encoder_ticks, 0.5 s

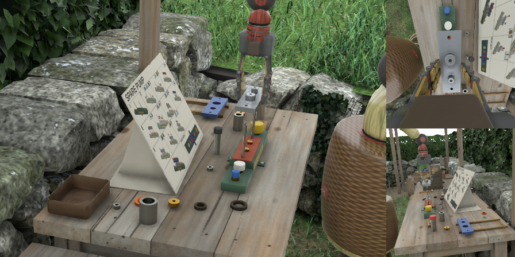R joints 10 -11 28 115 -1 48 -79, 424 -74 216, 0 -1 -100, 93 -36 1, 55. Torso joints 229. Base. Camera 750 1636 804, -9 -92 -38, -100 8 5
2165,1924,2368,3356,2037,2589,1154,55,229,0,0,2048

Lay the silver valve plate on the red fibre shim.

2160,1927,2377,3362,2042,2571,1137,46,229,0,0,2048
